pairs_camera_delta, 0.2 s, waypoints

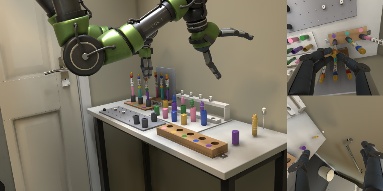R 274 -124 924, 81 45 38, 55 -80 -24, 126, tips 0 -75 146, 12 74 147, -12 74 147. L 12 -99 1457, 7 97 22, -30 -19 93, 10, tips 0 14 145, 12 -16 146, -12 -11 145. Base. Camera 416, -7 -97 -24

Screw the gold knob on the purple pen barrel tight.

R: position x=+0 y=+0 z=+0 index index_x=+0 index_y=+0 index_z=+0 middle middle_x=+0 middle_y=+0 middle_z=+0 | L: position x=-1 y=+0 z=+0 rotation rx=-2.2 ry=-35.0 rz=-8.0 grip=+2 thumb thumb_x=+0 thumb_y=+1 thumb_z=+0 index index_x=+0 index_y=+2 index_z=+0 middle middle_x=+0 middle_y=-3 middle_z=+1 | base forward=+0 left=+0 turn_left=+0.0
